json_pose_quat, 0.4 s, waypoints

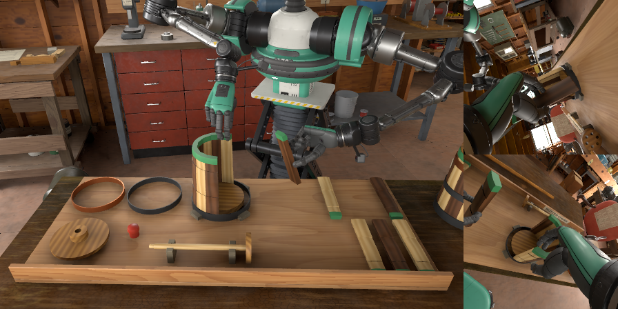R 451 -49 976, -11 -3 -99, 97 21 -12, 42, tips 15 18 125, 23 76 126, 6 76 125, -10 40 66, -22 39 60. L 439 145 921, 80 -47 -38, 51 86 -1, 29, tips 14 -25 124, 25 -69 125, 6 -69 125, -10 -43 56, -22 -42 51. Base. Camera 1251 368 1440, -76 -39 -52, -45 90 -1
{"right": {"position": [0.451, -0.049, 0.976], "rotation": [0.033, -0.626, -0.778, 0.047], "gripper": 0.042, "thumb": [0.015, 0.018, 0.125], "index": [0.023, 0.076, 0.126], "middle": [0.006, 0.076, 0.125], "ring": [-0.010, 0.040, 0.066], "little": [-0.022, 0.039, 0.060]}, "left": {"position": [0.439, 0.145, 0.921], "rotation": [0.535, 0.215, 0.803, -0.149], "gripper": 0.029, "thumb": [0.014, -0.025, 0.124], "index": [0.025, -0.069, 0.125], "middle": [0.006, -0.069, 0.125], "ring": [-0.010, -0.043, 0.056], "little": [-0.022, -0.042, 0.051]}, "base": [0.000, 0.000, 0.000]}

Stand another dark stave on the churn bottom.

{"right": {"position": [0.451, -0.049, 1.003], "gripper": 0.043, "little": [-0.021, 0.039, 0.060]}, "left": {"position": [0.438, 0.145, 0.922], "gripper": 0.014, "thumb": [0.016, -0.046, 0.118], "index": [0.023, -0.058, 0.122], "middle": [0.006, -0.059, 0.121], "little": [-0.021, -0.042, 0.051]}}
